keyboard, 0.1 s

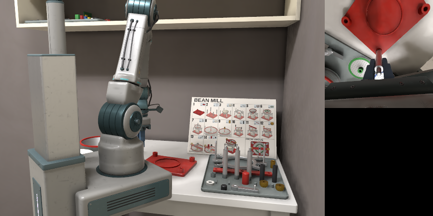R -94 381 1289, 0 100 0, 44 0 -90, 17. Base. Camera 495, 0 17 98, 100 0 0

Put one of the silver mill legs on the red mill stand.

> z19
